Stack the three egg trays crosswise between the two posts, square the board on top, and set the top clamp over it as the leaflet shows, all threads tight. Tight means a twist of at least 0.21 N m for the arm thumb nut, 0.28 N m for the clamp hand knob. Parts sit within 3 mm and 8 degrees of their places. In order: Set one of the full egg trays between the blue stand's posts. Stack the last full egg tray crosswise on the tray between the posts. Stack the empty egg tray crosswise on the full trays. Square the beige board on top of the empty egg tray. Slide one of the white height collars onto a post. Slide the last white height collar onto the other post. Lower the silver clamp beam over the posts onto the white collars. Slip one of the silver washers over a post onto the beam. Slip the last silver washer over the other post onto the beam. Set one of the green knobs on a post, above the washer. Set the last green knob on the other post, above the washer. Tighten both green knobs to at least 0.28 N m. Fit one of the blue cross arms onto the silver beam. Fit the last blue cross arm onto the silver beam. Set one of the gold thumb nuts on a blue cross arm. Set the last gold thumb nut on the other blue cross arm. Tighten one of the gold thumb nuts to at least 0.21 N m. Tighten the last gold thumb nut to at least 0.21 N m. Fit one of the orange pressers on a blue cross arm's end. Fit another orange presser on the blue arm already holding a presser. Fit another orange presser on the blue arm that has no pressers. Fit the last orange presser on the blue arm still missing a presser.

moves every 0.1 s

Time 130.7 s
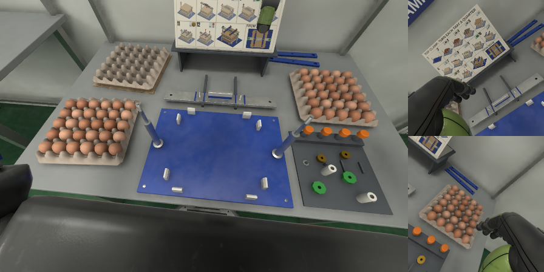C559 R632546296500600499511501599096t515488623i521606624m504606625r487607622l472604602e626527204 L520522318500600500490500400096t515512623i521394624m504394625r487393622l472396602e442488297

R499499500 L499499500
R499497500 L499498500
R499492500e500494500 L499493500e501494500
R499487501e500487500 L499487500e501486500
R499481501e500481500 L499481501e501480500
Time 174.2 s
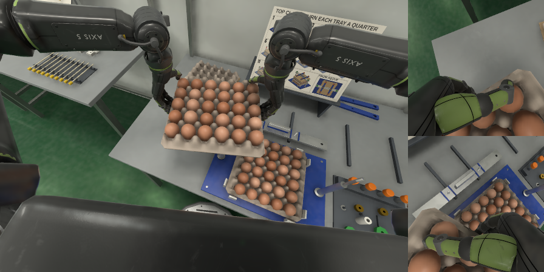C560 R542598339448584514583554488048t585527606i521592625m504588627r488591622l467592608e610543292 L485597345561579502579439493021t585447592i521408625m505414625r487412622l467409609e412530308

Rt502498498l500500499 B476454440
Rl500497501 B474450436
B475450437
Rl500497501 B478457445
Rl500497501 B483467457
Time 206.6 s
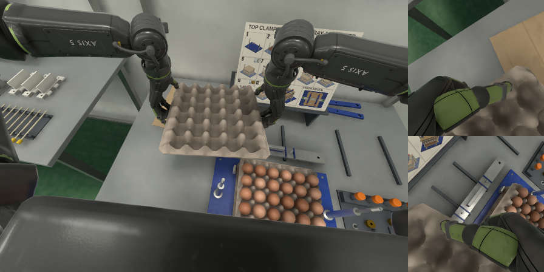C559 R539597331445583512582556488023t580553599i521591625m504591625r488590622l472592608e609546293 L482597338559581501581441495021t582446597i521410627m504409625r487410622l453414608e406530310

Rl494493503 Li501499498
R500499499l493493503 Li500496498 B499499499
Rl493492502 Li499496498
Rl495494501 Li498500498 B498497500
Rl498498500 Li498504499 B497496500
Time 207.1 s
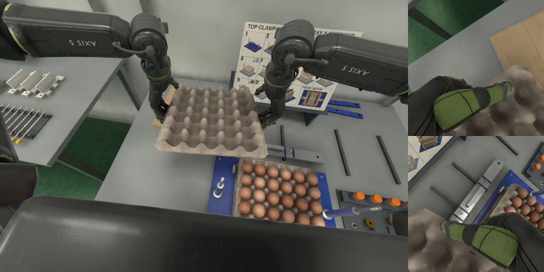C559 R539597331445583512582556488023t580553599i521591625m504591625r488590622l463583611e609546292 L482597338559581501581441495023t582446597i521405624m504409625r487410622l452412607e406530309

Rl503506498 Li498509501 B495495499
Rl506508498 Li499508503 B495495498
Rl506508498 Li501508503 B495494499
Rl505507497 Li502508503l499501500 B494493499
Rl503506497 Li503504502 B494493499
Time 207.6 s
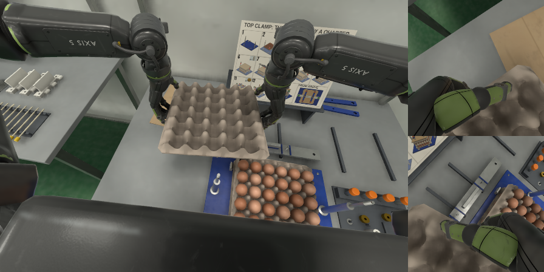C559 R539597331445583512582556488023t580553599i521591625m504591625r488590622l470592608e609546293 L483597338559581501581441495019t582446597i521413626m504409625r487410622l452415608e406530309

Rl501506497 Li503500501 B494493498
Rl496506498 Li501495499 B493492498
Rl491503499 Li499492497 B493492499
Rl491502499 Li496492497 B493492499
Ri499500500 Li498497498 B493492498
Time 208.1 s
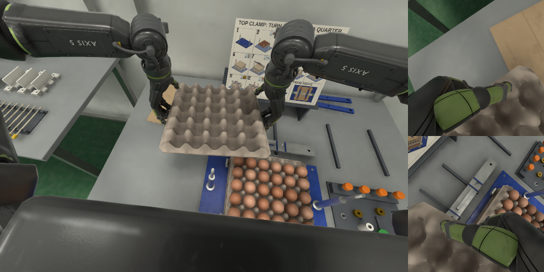C559 R539597331445583512582556487023t580553599i521591625m504591625r488590622l464597606e609546293 L483597338559581501581441495023t582446597i522406625m504409625r487410622l451414607e406530310

Li499502500 B493493498
B493493499
Rl497502499 Li500503501 B494493499
Rl495502499 Li501504501 B495494499
Ri501500500l494502498 Li501506502 B495494499
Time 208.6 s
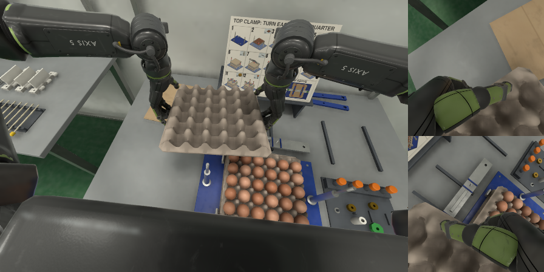C559 R539597331445583512582556487023t580553599i520591625m504591625r488590622l460596606e609546293 L483597338559581501581441495022t582446597i521409625m504409625r487410622l451414607e406530310

Ri501499500 B495495499
Li500501500 B496496499
Rl497502499 Li499498498 B497497499
Rl496502498 Li498495497 B498497499
Rl495502498
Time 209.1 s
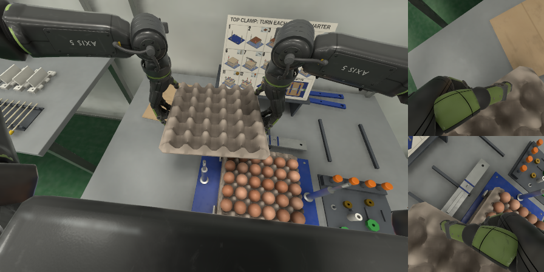C559 R539597331445583512582556487023t580553599i521590625m504591625r488590622l455596606e609546293 L483597338559581501581441495021t582446597i521410625m504409625r487410622l451414607e406530310

Ri499500500l496501498 Li500499500 B499499500
Rl495502498 Li501501501l500501500
Ri499501501l495502498 Ll499502500 B499499500
Rl494501498 Ll498502500 B498498500
Ri500500501 Li500501501 B497497499
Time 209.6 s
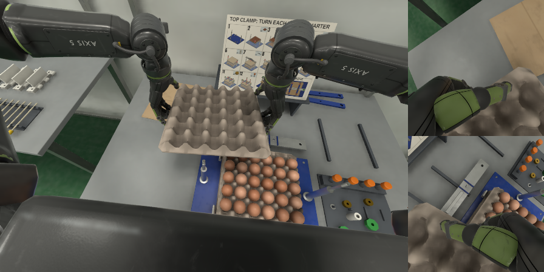C559 R539597331445583512582556487024t580553599i520593626m504591625r488590622l448596604e609546292 L483597338559581501581441495022t582446597i521408625m504409625r487410622l450415607e406530309

Ri501497500 B496496499
Ri502496499 Ll500501500 B496495499
Ri502498499 B495494499
Ri501498499 B494494499
Ri499499499 B494493499
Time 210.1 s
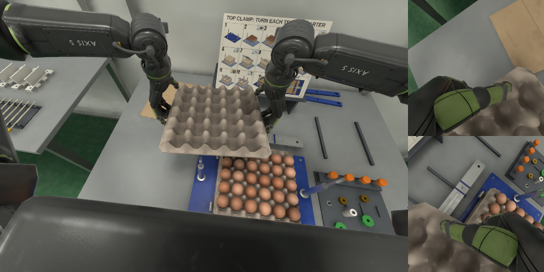C559 R539597331445583512582556487022t580553599i522590625m504591625r488590622l446596603e609546292 L483597338559581501581441495022t582446597i521409626m504409625r487410622l449416607e406530309

Ri498499500 B494493498
Ri497500501 B493492498
Ri497500501 B493492499
Ri498499501 B493492499
Ri500500501 B493493498
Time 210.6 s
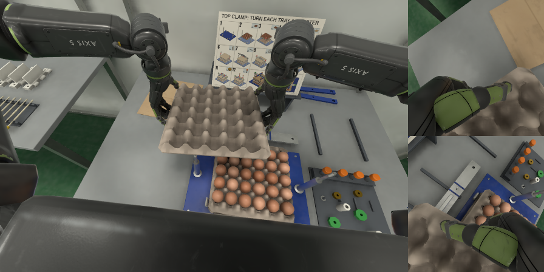C559 R539597331445583512582556487023t580553599i519591625m504591625r488590622l446596603e609546293 L483597338559581501581441495021t582446597i521409626m504409625r487410622l449416607e406530310

Ri502500501 B493493498
Ri504499501 B494493499
Ri505497500 B494493499
Ri504497499 B494493499
Ri502500498 B495494499
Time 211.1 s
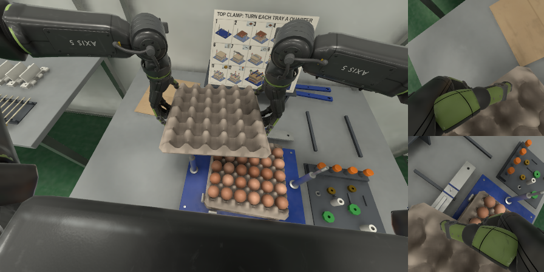C559 R539597331445583512582556487022t580553599i524590626m504591625r488590622l446596603e609546293 L483597338559581501581441495021t582446597i521409626m504409625r487410622l449416607e406530309

Ri498501498 B496495499
Ri494502498 B496496499
Ri496500500 B497496499
Ri498500501l499500500 B498497499
Ri501499502 B498499500
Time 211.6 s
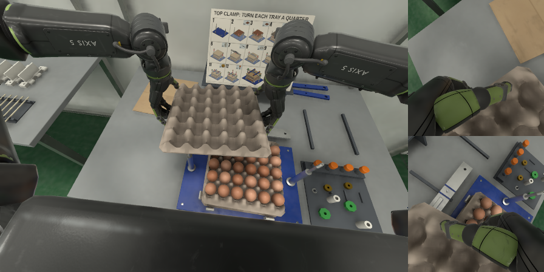C559 R539597331445583512582556487023t580553599i520592624m504591625r488590622l446596603e609546293 L483597338559581501581441495021t582446597i521409626m504409625r487410622l449416607e406530310

hold
Ri501498501l498500499 Li500500499 B500499500
Ri501497501l496500498 Li501501499 B499498499
Rl495500498 B498498499
Ri500499500l494501497 B497497500
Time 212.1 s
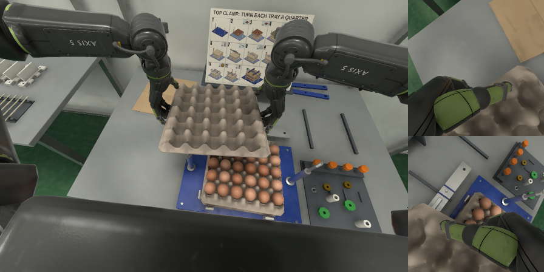C559 R539598331445583512582556487022t580553599i522589626m504591625r488590622l443594603e609546292 L483597338559581501581441495021t582446597i521410625m504409625r487410622l449415607e406530309

Ri500501499l494501497 B497496500
Ri499502498l495500497 Li499500501 B496495499
Ri499503498l495500497 Li499499501 B495495498
Ri499501500l495500497 B494494499
Ri500500501 B494493499
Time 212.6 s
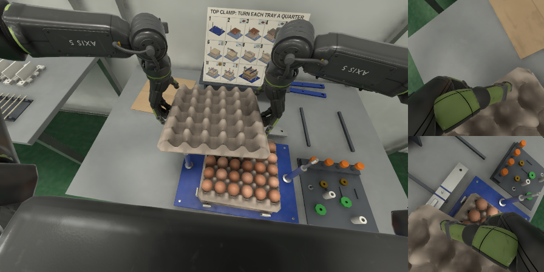C559 R539597331445583512582556488023t580553599i521592624m504591625r488590622l437591601e609546292 L483597338559581501581441495022t582446597i521408626m504409625r487410622l449415607e406530309

Rl496501497 Li500502500 B494493499
Li500503500 B493493498
Ri501498500 Li500504499 B493492498
B493492498
Ri500499500l498503498 B493492499
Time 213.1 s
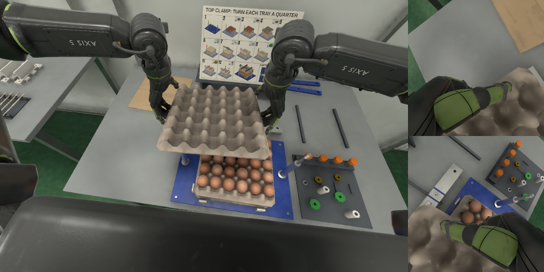C559 R539597331445583512582556488022t580553599i521590625m504591625r488590622l434590601e609546293 L483597338559581501581441495020t582446597i521411625m504409625r487410622l449415607e406530310

Li500499500 B493492499
Li501497501 B493493499
Rl499501499 Li500497501 B494493498
B494493498
B494494499
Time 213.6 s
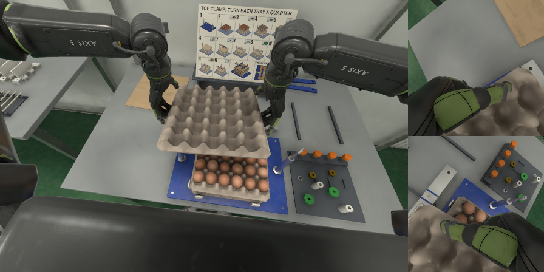C559 R539597331445583512582556487023t580553599i521591625m504591625r488590622l432593598e609546293 L483597338559581501581441495022t582446597i521409626m504409625r487410622l449416607e406530310

Ri500500501 Li500501500 B495494499
B496495499
Ri500499501 B496496499
Ri499497500 B497497499
Ri499496499 B498497500
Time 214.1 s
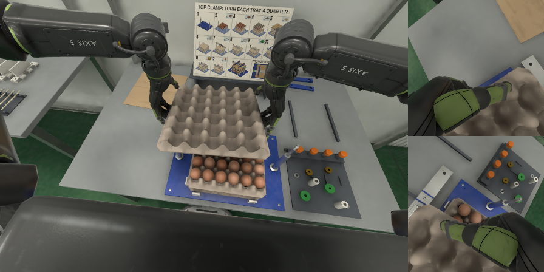C559 R539597331445583512582556487023t580553599i521591626m504591625r488590622l432593598e609546293 L483597338559581501581441495021t582446597i521409625m504409625r487410622l449416607e406530310

Ri500498499
Ri500499498 B499499500
Ri501500499
Ri501501500 B499499500
Ri501502501 B498498500
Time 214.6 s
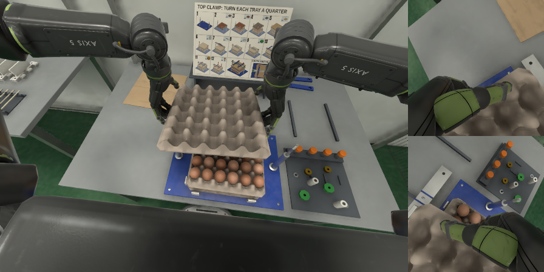C559 R539597331445583512582556487022t580553599i521590624m504591625r488590622l432593598e609546293 L483597338559581501581441495021t582446597i521409626m504409625r487410622l449416607e406530309

Ri501499502 B497497499
Ri500497502 B496496499
Ri499497502 B496495499
Ri498497501 B495494499
Ri498498500 B494494499
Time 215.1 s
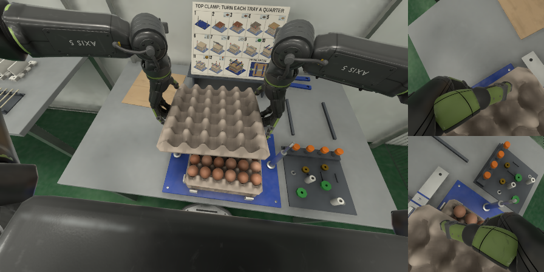C559 R539597331445583512582556487023t580553599i521590627m504591625r488590622l432593598e609546293 L483597338559581501581441495021t582446597i521409626m504409625r487410622l449415607e406530309

Ri498501498 B494493499
Ri499506497 B494493498
Ri500508497 B494493498
Ri502504498 B493492498
Ri502498500 B493492499
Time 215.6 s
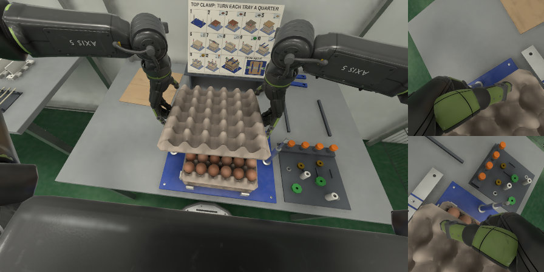C559 R539597331445583512582556487026t580553599i520597623m504591625r488590622l432593598e609546293 L483597338559581501581441495021t582446597i521409626m504409625r487410622l449416607e406530309

Ri501495502 B493492499
Ri500495502 B493492499
Ri500492503 B493493498
Ri499490502 B494493498
Ri499489502 B494493499
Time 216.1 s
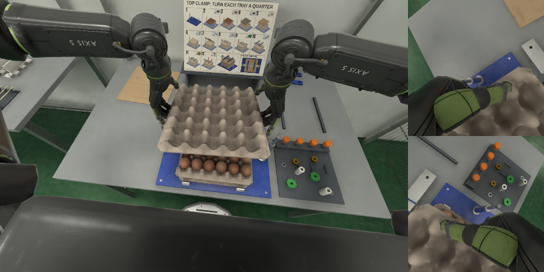C559 R539597331445583512582556487022t580553599i521589626m504591625r488590622l432593598e609546293 L482597338559581501581441495021t582446597i521409625m504409625r487410622l449415607e406530310

B494494499
Ri500498499 B495495499
Ri500506498 B496496499
Ri500508497 B497496499
Ri501508497 Ll500502500 B498497499
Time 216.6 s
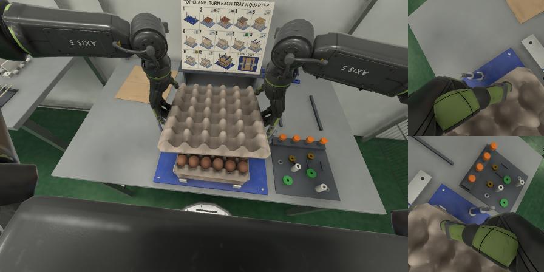C559 R539597331445583512582556487022t580553599i521590625m504591625r488590622l432593598e609546293 L483597338559581501581441495021t582446597i521409626m504409625r487410622l449416607e406530310

Ri501508497 B499498500
Ri500501500
Ri500497502 B499499500
B497498499
Ri500493502 B497497499
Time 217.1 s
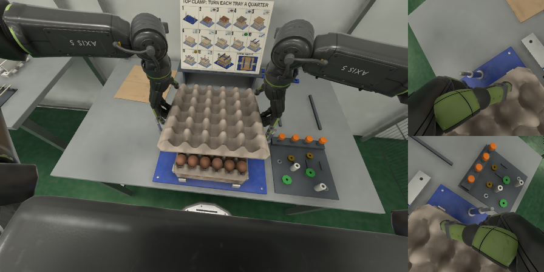C559 R539598331445583512582556487024t580553599i521594625m504591625r488590622l432593598e609546292 L483597338559581501581441495021t582446597i521409625m504409625r487410622l448416607e406530309

Ri499491502
Ri499490502
Ri499492502
Ri499497500
Ri500503499
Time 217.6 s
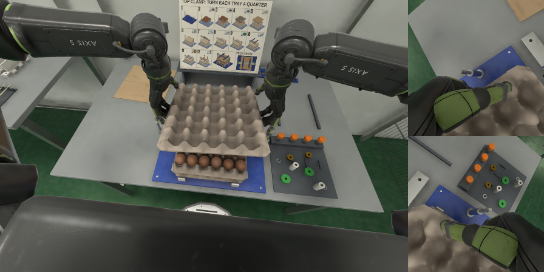C559 R539597331445583512582556487020t580553599i520585627m504591625r488590622l432593598e609546293 L482597338559581501581441495022t582446597i521409625m504409625r487410622l448416606e406530309

Ri500508497
Ri501508497
Ri502508497
Ri501501500
Ri500498501
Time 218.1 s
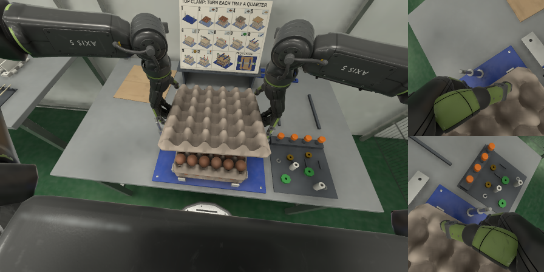C559 R539597331445583512582556487025t580553599i522595623m504591625r488590622l432593598e609546293 L483597338559581501581441495022t582446597i521409625m504409625r487410622l448417607e406530310

Ri499496502
Ri499494502
Ri499492502
Ri499491502
Ri499492501
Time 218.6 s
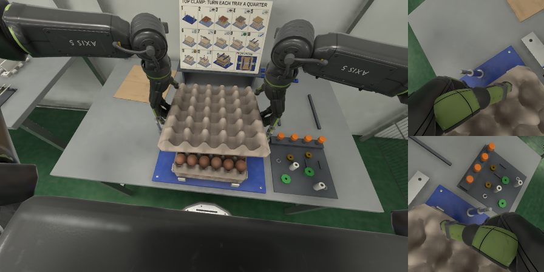C559 R539597331445583512582556487021t580553599i521588626m504591625r488590622l432593598e609546293 L483597338559581501581441495021t582446597i521409625m504409625r487410622l448416607e406530310

Ri500497500
Ri500501499
Ri501507497
R499502499i502508497 L500502499i499501500
R499507499501500500500i502509497 L500507499501500500500i500501500
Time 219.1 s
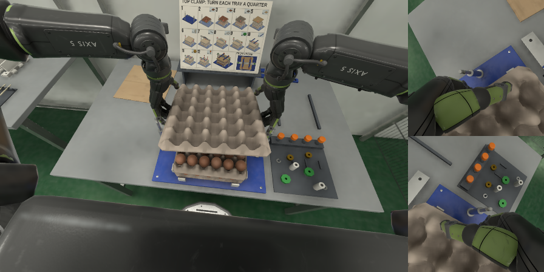C559 R539598331445583513582556488024t580553599i522592624m504591625r488590622l432593598e609546293 L483598338559581501581441495021t582446597i521409625m504409625r487410622l448417607e406530310

R500514499502501499500i500502500 L500514500502501499500
R500520499503501499500i499498502l499501499 L500521501503501499500
R499527500504501499500i499496502 L500529502504501499500
R499534500505502499500i499494502 L500536503505501498500i501500500
R499538500505502499500i499492502 L500540503505501498500i500499500
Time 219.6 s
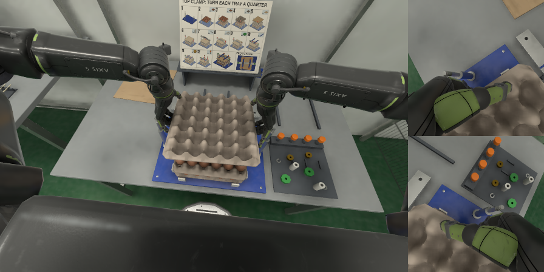C559 R538613332447583519583555489023t580553599i521592625m504591625r488590622l431594597e609552293 L483613340561579505579440489021t582446597i522410625m504409625r487410622l448416607e406537311

R499539500505501499500i499490502 L500541503505501499500e504520505
R499536499504501499500i499491501 L500537502504501499500e506517505
R499530498503501499500i500495500 L500530501
R499522499i500501498 L500522500i500502500
R499515499i501507497 L500516499501500500500
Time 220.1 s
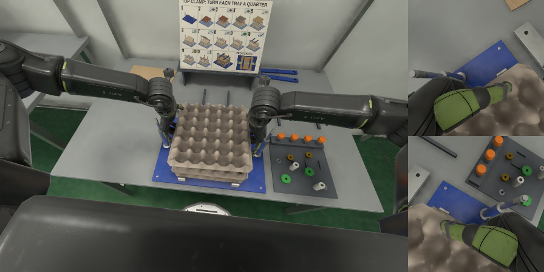C559 R538630332449583524583554491020t580553599i521586626m504591625r488590622l431594597e607562293 L482631341562578508578439485021t582446597i521409625m504409625r487410622l448416606e407547313

R500508499i501508497 L501508499i499503500
Ri502512497 L500502499i500501500
R501500499i501504500 Li500499500
Ri500498502l500501499 Li501498500
Ri499494502
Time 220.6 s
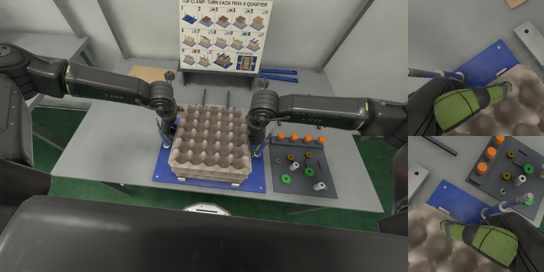C559 R538632332449582524584554491025t580553599i522595624m504591625r488590622l431594598e607563293 L483632341562578508578439485022t582446597i521409625m504409625r487410622l448417607e408548313

Ri499494502
Ri498492502 Li500501500
Ri498490502
Ri498489501 Li499502500
Ri500493500
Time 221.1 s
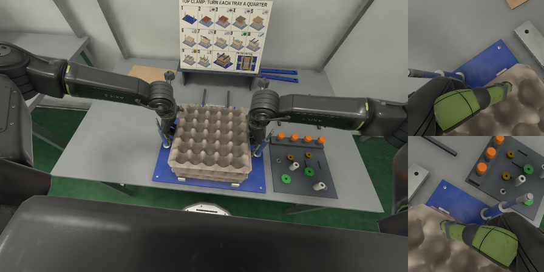C559 R538632332449583524584554491020t580553599i519585626m504591625r488590622l432592599e607563293 L482632341562578508578439485021t582446597i521409625m504409625r487410622l448416607e408548313

Ri501500499 Li499502501
Ri503506498 Li499502501
R500499499502500500500i504511498 L501500500502500499500
R501501500505501499500i503513498 L503503501505500498500i500502500
R502504500506501498500i500504500l498502498 L503506501506501498500i501501499
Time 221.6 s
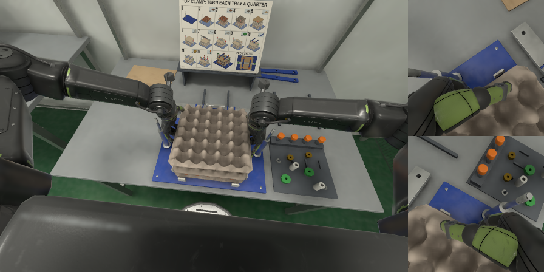C559 R539632333450582528584554493026t580553599i524596624m504591625r488590622l432593598e607563292 L483633342563576512577439482021t582446597i520410626m504409625r487410622l448417607e408549313

R501507499i498497501 L502508500i502501499
R501508499501500499500l498502498 L499507500501499502500i502499499
R503505500498500498500i498492501 L497505500499498505500m500499500r501497500
R506502501496499496500i498493501 L495503501498497508500i500498500m500495500r501493500
R507501501495499495500i499495501 L492501503497495512500m499491501r501488499
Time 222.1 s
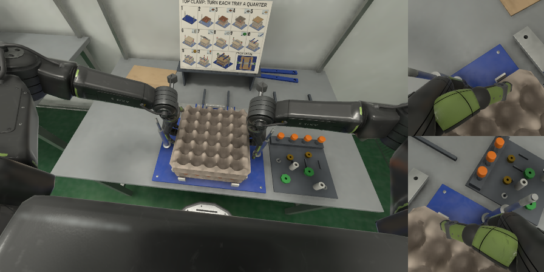C559 R541635333454585526587549493021t580553599i520588626m504591625r487590622l430595596e606564293 L482635343556582513582446484020t582446597i522409625m504412625r488413622l448417607e410550315

R506499501495499495500i500501500 L491498502497495512500i499500501m499488501r500485499
R505494502496499497500i501503500 L493494500497496509500m499487501r499488499
R504490504498500498500 L496489499498498506500m500501500r499502500
R503488505m500501500 L497487498m500508499r499508501
R501489503m500501500 L499488498m501511499r500509501
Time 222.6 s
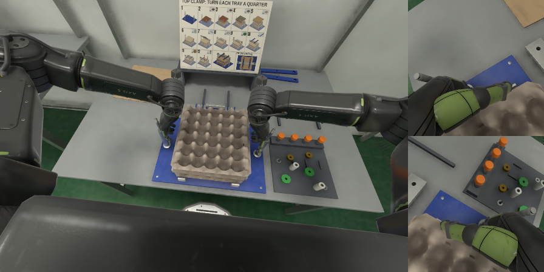C559 R543632335457588522589545491022t580553599i521590626m504591625r487590622l430595596e605562294 L479631343545589512589456490022t582446597i521409626m504407625r487406621l448417607e415546317

R500494501
hold
Lr500501500
hold
L502499498
R499499497 L505498496501500499500
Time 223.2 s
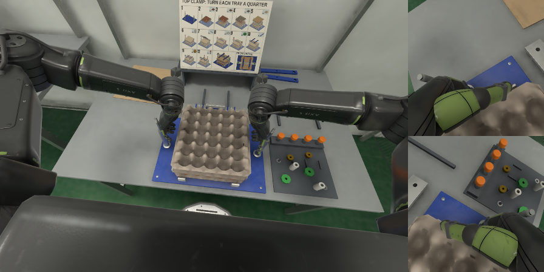C559 R543631335457588522589545491023t580553599i521590626m504591625r487590622l430595596e605561294 L479631343545588512589456490020t582446597i521409626m504412625r488410622l448417607e415545317

R497499497 L507497496
R495499499 L508498497
R494499500 L506499499
R494499501 L501500500
R495499501m500499500 L499499500
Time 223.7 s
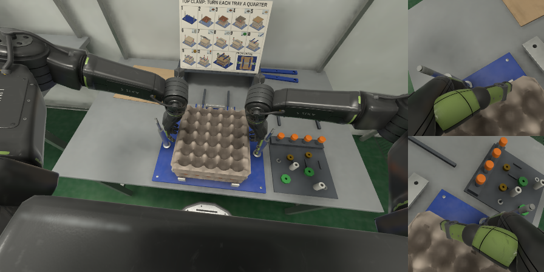C559 R541631335457588521589545491023t580553599i521590626m504592625r487591622l430595596e603561296 L482630343545588513589456490021t582446597i521409626m504411625r488410622l448417607e417546318

Rm500497500r500498500 Le503496501
R499499499i500500499m500495500r500497500 L499499499
R503500499m500493500r500496500 L496500500
R506500498m500493500r500496500 L494500500
R506499498500500500500 L493499500
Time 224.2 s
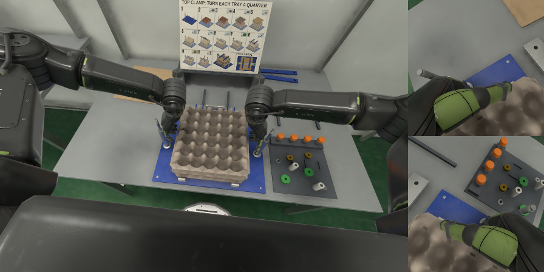C559 R542632335457588521589545491020t580553599i521590625m504587625r487588621l430595596e604562295 L480631343546588513589455490020t582446597i521409626m505412625r488410622l448417607e416545317

R505499499m500502500r500501500 L494499499
Rm500504500r500503500 L497499499
Ri500500501m500505500
hold
hold
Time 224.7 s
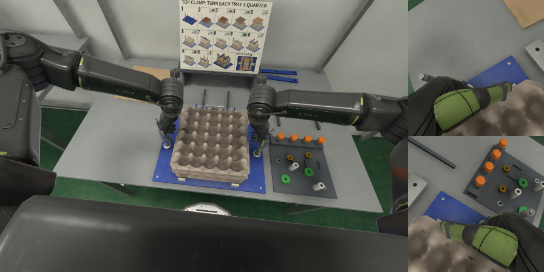C559 R543632335457588521589545491022t580553599i521591626m504590625r487590621l430595596e605562294 L479631343546588513589455490020t582446597i521409626m505412625r488410622l448417607e415545317

R500490499 L500490499
R500480499 L500480499
R502468500500500501500 L501468500
R503458501500499502500 L503459501500501498500
R505454502500499502500 L504454502500501497500
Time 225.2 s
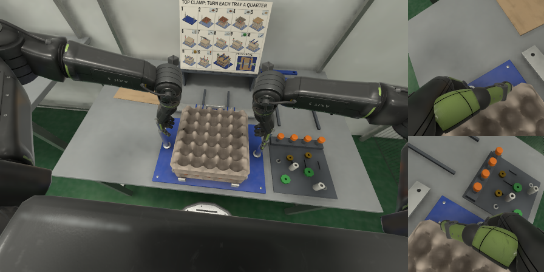C559 R544620336456587521588547491022t580553599i521591626m504590625r487590621l430595596e607556294 L479618343547587513588454489020t582446597i521409626m505412625r488410622l448417607e413539315

R505455502500500503500e507476496 L504455503500500497500
R504464502 L504465502
R503476501500499501500 L503477500500501499500e500488497
R501487501 L502487500500501499500
R500496500500500501500 L500496500
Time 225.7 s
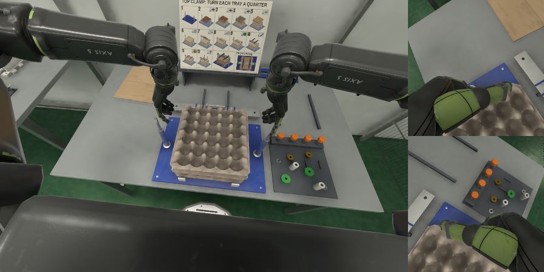C559 R546602337453586521587549492022t580553599i521591626m504590625r487590621l430595596e610546292 L481602345550586512587451489020t582446597i521409626m505412625r488410622l448417607e411530313

hold
hold
hold
hold
R499507497501500499500 L499507498
R497517496 L497516497500500501500
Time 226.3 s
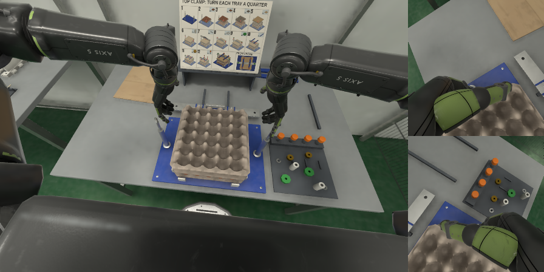C559 R545604337453586521586550492022t580553599i521591626m504590625r487590621l430595596e610547292 L481603345550586512586451489020t582446597i521409626m505412625r488410622l448417607e411531313

R494530495500500498500 L495530496499499502500
R492540495499501497500 L494540496499499503500
R494545496500501497500 L495545497499499503500
R497544498500500498500 L498544498500500502500
R499534498 L499534498e510516506
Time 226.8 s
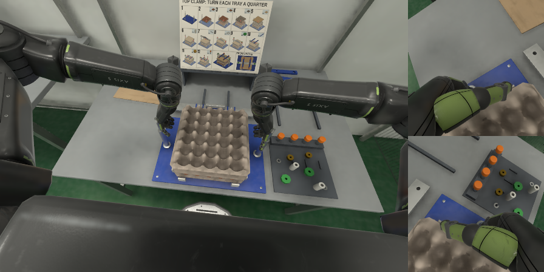C559 R543625335457588521589546491022t580553599i521591626m504590625r487590621l430595596e606557294 L479624343546588511589455490020t582446597i521409626m505412625r488410622l448417607e414542316

R500522498 L500522497e508511504
R501509499 L500509498
R500502499
hold
hold
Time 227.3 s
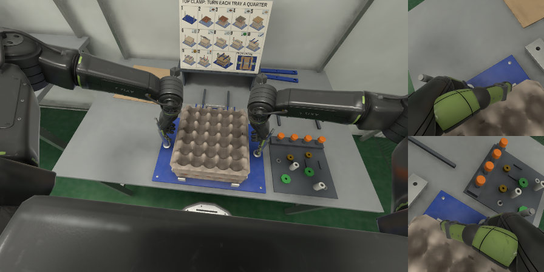C559 R543631335457588521589546491022t580553599i521591626m504590625r487590621l430595596e605561295 L479630343546588512589455490020t582446597i521409626m505412625r488410622l448417607e415545317

hold
hold
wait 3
R497498500 L503499498
R494498500 L507499498501500500500
R494499500 L508499498
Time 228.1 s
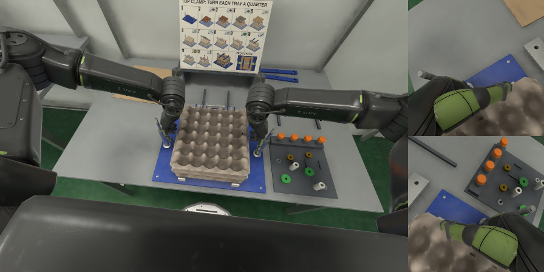C559 R541631335457588521589546491022t580553599i521591626m504590625r487590621l430595596e604561295 L480630343546588512589455490020t582446597i521409626m505412625r488410622l448417607e416545317

R496499500 L507499498
L504499498
R500499499
R502499499500500500500m500498500 L499500499
R505499499 L496500499
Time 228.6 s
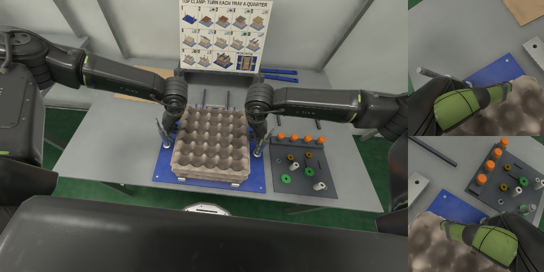C559 R541631336457588521589545491023t580553599i521591626m504591625r487590621l430595596e604561296 L481630343546588512589455489020t582446597i521409626m505411625r488410622l448417607e417545318

R507499498m500498500 L493500499
R506499498m500500501 L493499500
R504499499m500501500
hold
hold
hold
